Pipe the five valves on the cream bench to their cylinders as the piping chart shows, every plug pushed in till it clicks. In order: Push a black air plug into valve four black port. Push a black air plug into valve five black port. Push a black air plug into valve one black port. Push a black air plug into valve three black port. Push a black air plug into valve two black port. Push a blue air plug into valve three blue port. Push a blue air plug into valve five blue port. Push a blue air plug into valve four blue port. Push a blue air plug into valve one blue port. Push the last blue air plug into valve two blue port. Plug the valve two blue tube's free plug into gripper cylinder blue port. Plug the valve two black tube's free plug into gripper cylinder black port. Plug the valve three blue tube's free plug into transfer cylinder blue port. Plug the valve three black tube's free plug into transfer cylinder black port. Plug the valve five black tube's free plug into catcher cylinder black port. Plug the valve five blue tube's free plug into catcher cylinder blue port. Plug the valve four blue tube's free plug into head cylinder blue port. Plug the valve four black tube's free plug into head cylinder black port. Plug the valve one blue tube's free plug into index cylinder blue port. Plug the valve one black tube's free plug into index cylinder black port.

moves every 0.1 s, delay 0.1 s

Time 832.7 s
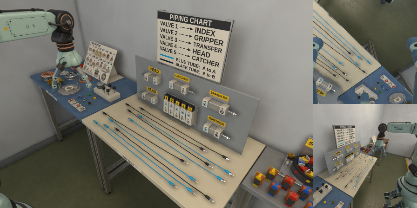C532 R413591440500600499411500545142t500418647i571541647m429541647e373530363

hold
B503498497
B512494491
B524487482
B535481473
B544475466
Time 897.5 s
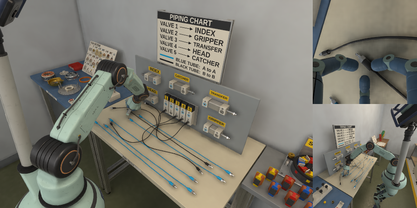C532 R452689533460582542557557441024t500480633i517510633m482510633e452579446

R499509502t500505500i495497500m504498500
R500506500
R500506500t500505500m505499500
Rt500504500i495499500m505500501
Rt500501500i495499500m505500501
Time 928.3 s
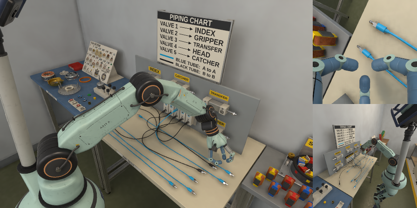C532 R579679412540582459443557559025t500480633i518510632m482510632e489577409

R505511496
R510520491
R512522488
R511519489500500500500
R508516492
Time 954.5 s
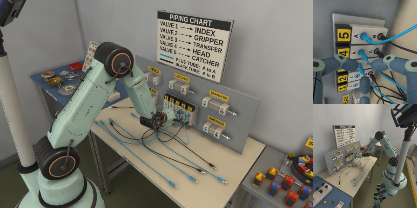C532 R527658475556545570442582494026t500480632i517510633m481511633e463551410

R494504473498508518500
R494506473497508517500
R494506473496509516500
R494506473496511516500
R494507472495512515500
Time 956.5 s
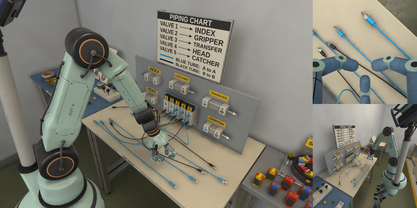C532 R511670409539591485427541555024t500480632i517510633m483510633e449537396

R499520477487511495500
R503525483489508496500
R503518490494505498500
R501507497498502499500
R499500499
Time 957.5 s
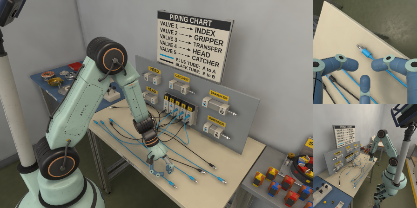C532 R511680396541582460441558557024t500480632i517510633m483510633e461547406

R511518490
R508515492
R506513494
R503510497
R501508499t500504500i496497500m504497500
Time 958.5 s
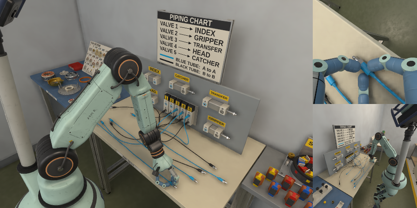C532 R516691391540582460441557558014t500484632i514505632m486505632e471555407

Ri500503501m505500501
Rt500502500i497503499m502502499
Rt500504498i495501497m505501497
Rm504501497
hold
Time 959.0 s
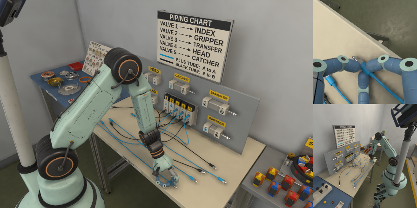C532 R516692391540582460441557558012t500483632i513504632m489504632e471555407

R501503499i494500497m505500497
R499495500499499499500t500502500
R497485502499498499500
R494475507499494499500m506499497
R491471514498490499500i493499497
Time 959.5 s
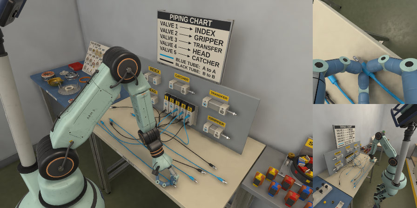C532 R516689392541582460441557557010t500486631i513504632m488504632e469553407

R489474525498486499500m506499496
R488479536498483499500
R487483543498482498500m507499496
R487487545498482498500t500500501
R488490545498482498500
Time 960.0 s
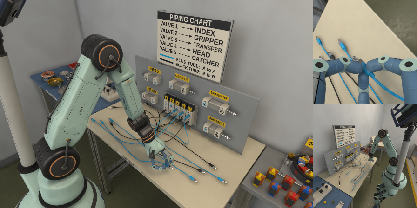C532 R510676407553579470430561537010t500487631i513504632m488504632e454544407

R489491545498482499500i493499496m507500496
R489491545498483499500
R490491545498482498500
R491491545498482498500
R492492545499482499500
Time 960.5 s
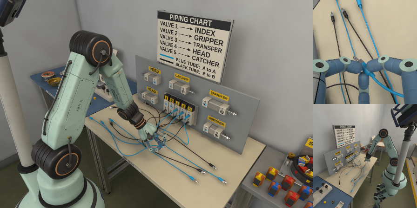C532 R504670432563576486424564509010t500487631i513504632m489504632e446542412

R492492546499482499500
R493491546498482498500
R494491546498482498500
R495491546499482499500t500499500
R495491546499482499500
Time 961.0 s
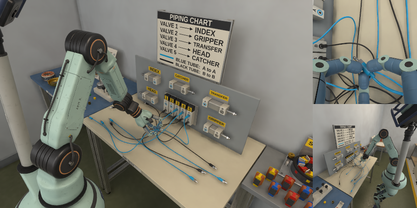C532 R500666457567574504427566482010t500487631i513504632m489505632e441543416

R496491546498482498500
R496492546498482498500
R498493547499482498500t500501499i494500497m505499497
R501495547499482498500
R506497545498482498500
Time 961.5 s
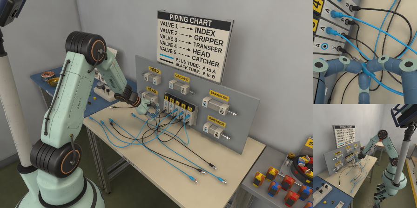C532 R498662483564573524440567457011t500486631i513504632m489505632e440545420

R512501541498483499500
R517505535499485499500
R518507527500489499500
R516507518500494500500
R510504509500497500500
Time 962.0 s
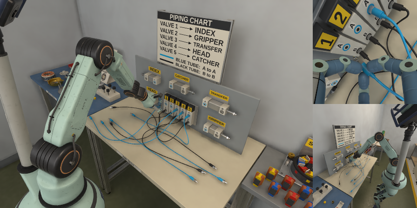C532 R504663504557573538456566440010t500487630i512505632m489505632e445552427

hold
hold
hold
R505501503497501503500t500501500i493498496m507498496
R508502507493500507500t500502499
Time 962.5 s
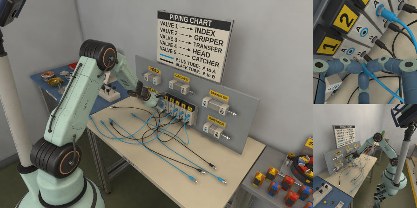C532 R506664507556573540458566438010t500487630i512505632m488504632e446554428

R506501508i492498495m508498495
R504500506
R504500504
R505500504
R505500503504499496500t500500501
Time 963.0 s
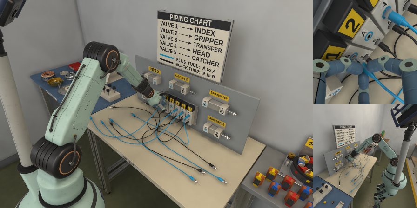C532 R509665510551578535454559434009t500488629i512505632m488504632e449556430

R504500503508499492500
R504501503510498490500t500498502
R504501504511497488500
R503500506511497490500
Rt500500499i493498496
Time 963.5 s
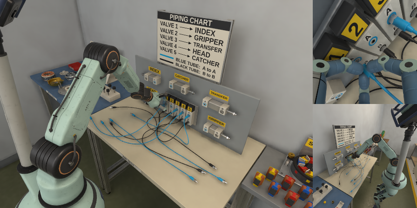C532 R511664511560565546465573442009t500488630i512505632m488505632e449557431

Rt500501499m507497496
hold
hold
hold
R500500500500500500500
hold
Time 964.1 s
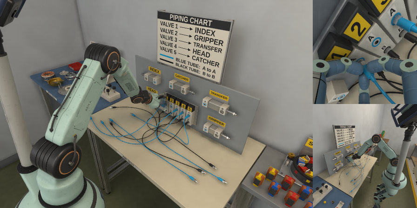C532 R511664512562560550469578446009t500489629i512505632m488505632e449558431

hold
R501500501
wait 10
Rt500498501i495499497m505499497
R500500501t500496502i500502499m500502499
Rt500494503i503504501m496504501
Rt500494502i504505501m496505501
Rt500494503m496504502
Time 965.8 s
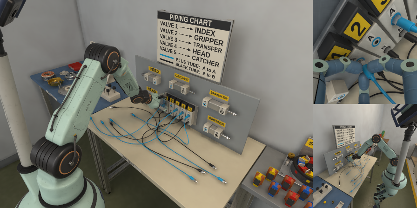C532 R511664512562560550469578446012t500486630i513506631m487506632e449558431

Rt500494503i502502501m498502501
R501500501t500494503
Rt500493503
R501500500502500498500
R501501499506499495500t500493503
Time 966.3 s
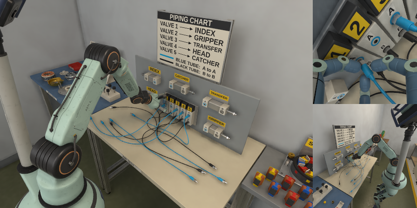C532 R511664511562560550469578446020t500484631i516510633m484509633e449558431

R498502497510498492500t500494503
R495503494513498489500
R492503492514498488500t500502500
R491503492514497489500t500508499i496497500m505497500
R494502495510498492500t500508498
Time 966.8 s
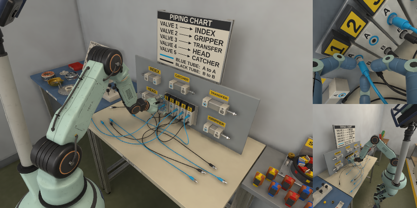C532 R509665509569539561484590461025t500477635i516510633m484510633e450562434

Rt500507499i495497500
R500501501t500505499i495497500m505497499
R501500501t500505500i495497500m505497500
R502500501t500505500i495497500m505497500
R502500502t500499500i497499500m505497500
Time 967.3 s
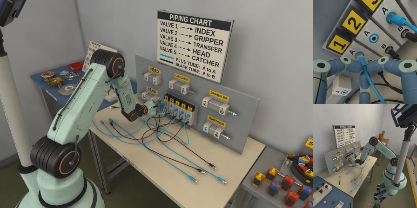C532 R508665508570529566491595469007t500487633i510506633m491506633e451566437

R505501504t500506496i492495494m508495494
R508501507t500512491i484491487m515491487
R510500510t500510494i488493491m511493491
R511500511t500507496i491495494m508495495
R510502509t500506497i493496496m506497497
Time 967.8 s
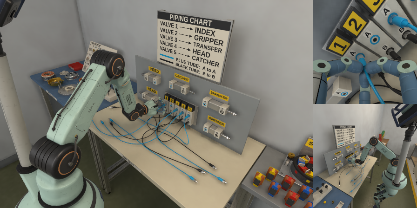C532 R509664509570528566491595469005t500488633i509505632m492504632e452566437

R509502509
R506502506
R502502502t500506497i492495497m507495497
R502502501
Rt500507496i491494495m509495495
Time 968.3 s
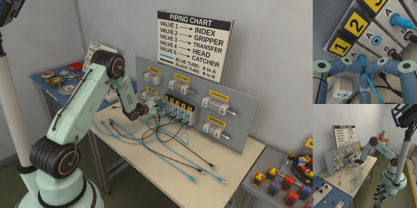C532 R509664510570528566491595469005t500488633i509505632m492505632e452566437

R503502502t500508495i490494494m509495494
Rt500509494i490494493m510494493
hold
Rt500510494i489494492m511494492
R501501501t500506496i493496495m507496495
R499501499t500499498i501501499m498501499
R498501498t500493499i508505500m492505500
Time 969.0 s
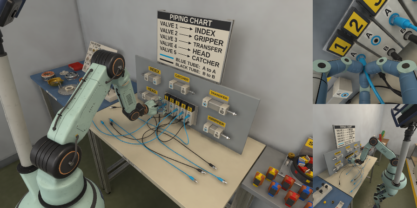C532 R509664510570528566491595469005t500488633i508505632m492504632e452566437

R497499497t500492499i509506500m490506500
R495491496498499500500i508505501m492505501
R492484494495499500500i504502501
R486484492490497500500m499501501
R480487492485495500500
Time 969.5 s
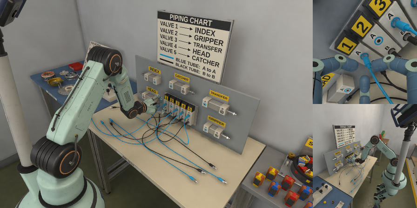C532 R506660507569532565491593464025t500480632i517510633m483510632e450562434

R475492494483493501500t500501500
R473497496483492502500
R473502497483491502500
R474505498483490502500
R474506499484490503500
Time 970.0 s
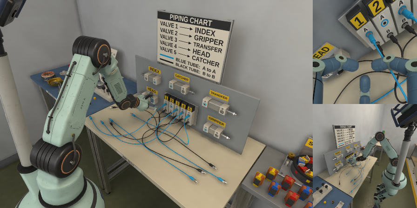C532 R492659504559553561498577436024t500480632i518510633m483510633e442550426

R474507500485489504500
R474507500486487504500
R474507500487486504500
R473506499488486505500
R473506499488485505500
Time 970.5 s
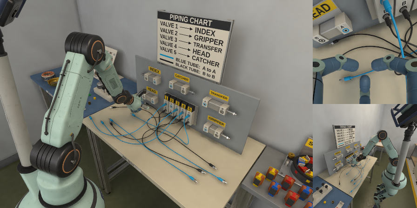C532 R477663504542571556511558419024t500480632i518510633m483510633e438546422

R474506499490485505500
R474506499491485506500
R473505498492484507500
R473504498493483507500
R474504498494483507500
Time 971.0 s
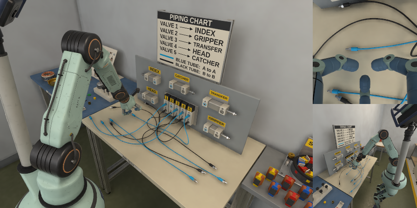C532 R462666503518584551530545416024t500480632i518510633m483510633e436544420

R474504499495483508500
R474504499496483508500
R473504499497483508500
R474505499498483509500
R475506499500483510500
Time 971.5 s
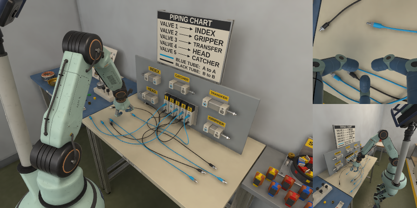C532 R446669501491589545549544425024t500480632i518510633m483510633e437544420

R477509500501483510500
R477513501501484510500
R481519504501486510500
R485523505501488509500
R492517504501493506500
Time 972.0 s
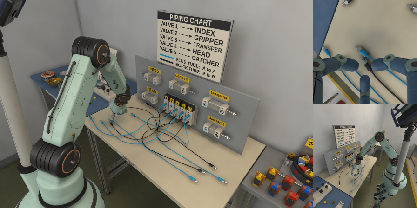C532 R433676502463584540560554441024t500480632i518510633m483510633e441551427

R498506502
hold
hold
R501501502500502498500t500495501i504502500m496502500
R501500504499505496500t500487502i514508505m486508505
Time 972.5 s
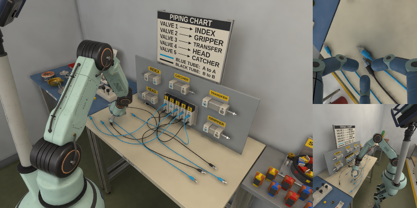C532 R432679503459582539560557444024t500480632i518510633m483510633e443555431

R500500504499506495500t500482510i522513514m477513514
R500499504499506494500t500477513m481511512
R500499504499506494500i512507508m488507508
R501499504499506494500m495503502
R500500504499506494500
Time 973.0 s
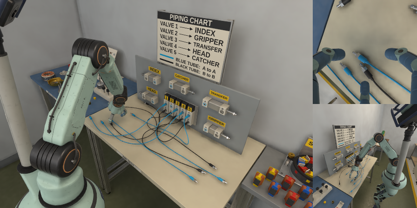C532 R433679505472587541559550436077t500454646i540523647m460523646e439553431

R500500504500506494500t500499500
R500500503500506494500
R501500503499506494500
R501500504499506494500
R501500504499506494500
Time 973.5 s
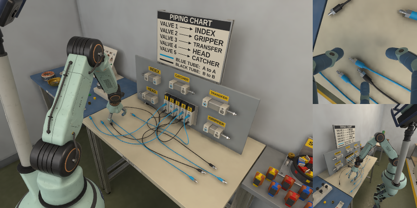C532 R433679507486590542557542429080t500452647i541524647m458524647e435552431

R500500503498506494500
R500499504499505495500
R500499503500503497500
R500501501
R500507499
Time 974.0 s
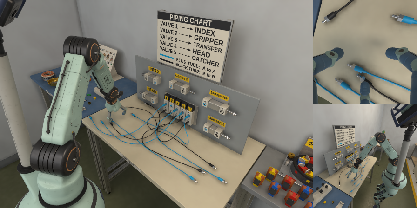C532 R434679509497591542554537424080t500452647i541524647m458524647e431551431

R501512499
R501512500
R500509500
R499506499
R498504499
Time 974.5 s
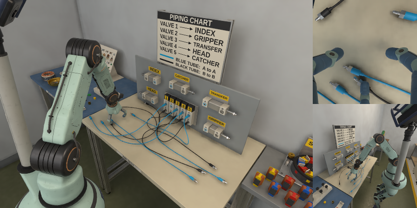C532 R434683509497591542554537424078t500452647i541524647m460523646e432554434

R496504499
R495505499m496503501
R495505499m493504501
R494506499m490506502
R493505500m487508503
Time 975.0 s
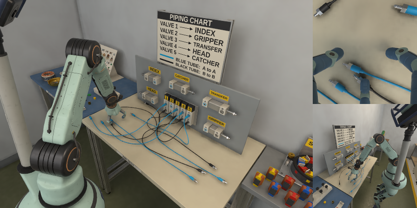C532 R433685507496591541554536424073t500452647i541524647m468519644e431554434

R493503501m483509503
R496499503m478511504
R499493504m475512503
R501485505m474513502
R503477505501501499500m481510500
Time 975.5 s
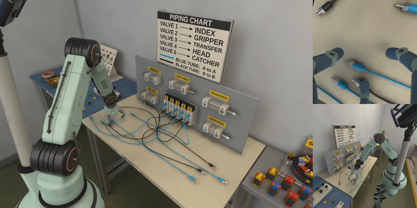C532 R432683507496591541554537424082t500452647i541524647m455526648e431553433

R503479503m503498500
R502489501m511494500
Rm513493499
hold
hold
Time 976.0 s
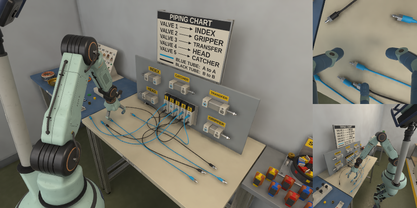C532 R433676508497591542554537424081t500452647i541524647m456525647e430550429

R500500497497495502500t500509495i491495491m508496496
R500501494495491505500t500512491i489494490m511494492
R500501493496489508500t500511490i488493487m511494489
R500502493498489510500t500512491i490494493m511494490
R500503493501490511500t500509494i491495495m510495493
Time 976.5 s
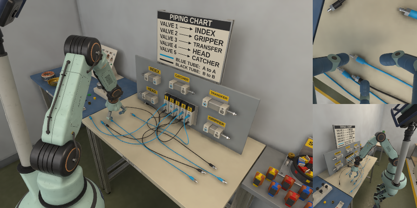C532 R432677505485592536560538429053t500465637i528516635m470517637e433550429

R499504492503490513500i491495499m509495497
R499505493506491513500i495497499
R500505494507493512500t500503500i496497500m504497500
R501503496505496508500t500505500i497498500m504497500
Rt500503500i499500500m500500499
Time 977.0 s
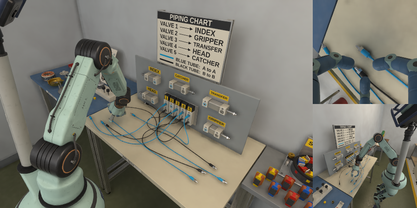C532 R431679502460583539560556442031t500474633i519511633m480512633e441554431

Rt500506497i494497496m506496496
Rt500504500i499500500m501499500
Rt500504498i493496496m507496497
Rt500501501i502501502m499501502
R501500501t500500501
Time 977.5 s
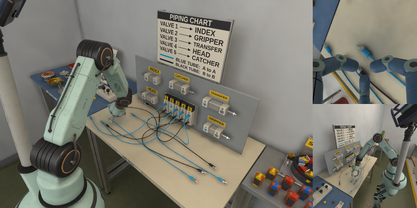C532 R432679502458582539559557443019t500481631i514508630m485508631e443555431

hold
hold
hold
R494509505
R488519510501499500500
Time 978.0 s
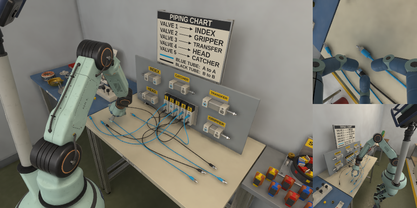C532 R432679502459582540559557443024t500480633i517510633m483510632e443555431

R487522511
R489518510
R492515508
R494513506
R497511503
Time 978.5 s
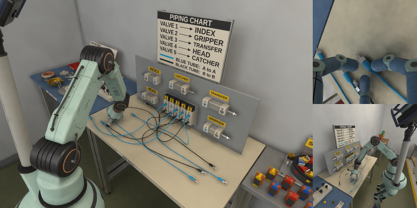C532 R426689507458582540560558444024t500480633i517510633m483510632e441562439

R499508501t500505500i496497500m504498500
R500506500
R500506500t500505500i495498500m504499500
Rt500504500i495499500m504500501
Rt500499500i495499500m504500501
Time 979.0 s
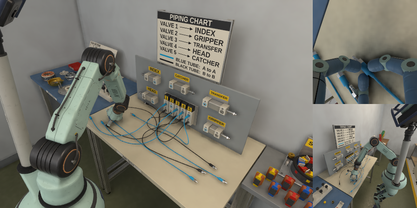C532 R425692508458582540560558444014t500485633i514506632m486505632e442565441

Ri495499500m505500501
Ri500502500m505500500
Rt500502499i497501499m503502499
Rt500504498i495500497m505501497
Rt500505497i493499496m505501496
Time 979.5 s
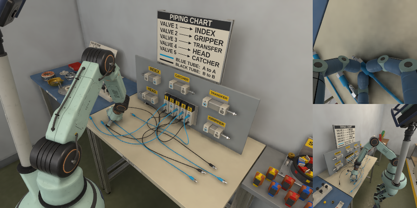C532 R426692507458582540560557444011t500484632i512504633m488503633e442565441

Rt500504498
R499502501t500503499m506500496
R501494500500501500500
R503483498500503500500t500501501
R509474496501508502500t500500501m507499496
R516471494502514504500
